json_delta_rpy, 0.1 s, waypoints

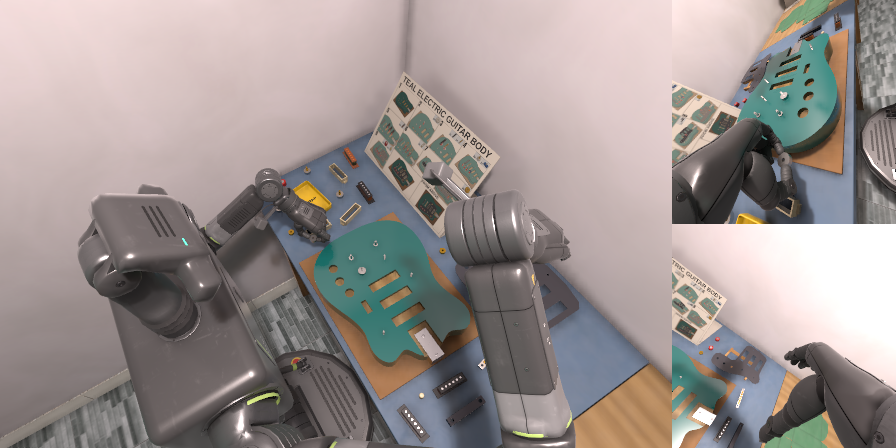R 445 -181 1340, 0 0 -100, 100 0 0, 96, tips 15 -12 123, 21 106 124, 4 106 125, -13 107 122, -28 104 102. L 302 272 891, 0 -1 -100, -63 78 -1, 7, tips 18 -31 106, 18 -62 108, 7 -43 66, -10 -40 59, -21 -40 53. Base. Camera 126 -319 1890, 21 50 -84, 86 -51 -9

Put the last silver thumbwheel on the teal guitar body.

{"right": {"position": {"x": 0.1, "y": 0.0, "z": -0.3}, "rotation": {"roll": 0.0, "pitch": 0.2, "yaw": 0.0}}, "left": {"position": {"x": 38.2, "y": -42.2, "z": 13.9}, "rotation": {"roll": 0.0, "pitch": -0.4, "yaw": 9.3}, "grip": 0.00, "thumb": {"thumb_x": -0.1, "thumb_y": -5.6, "thumb_z": -3.3}, "index": {"index_x": 1.5, "index_y": 8.5, "index_z": -4.0}, "middle": {"middle_x": 0.0, "middle_y": 0.0, "middle_z": -1.0}, "ring": {"ring_x": 0.0, "ring_y": -0.9, "ring_z": -1.7}, "little": {"little_x": 0.5, "little_y": 0.4, "little_z": 0.5}}, "base": {"forward": -0.1, "left": -0.3, "turn_left": 0.0}}
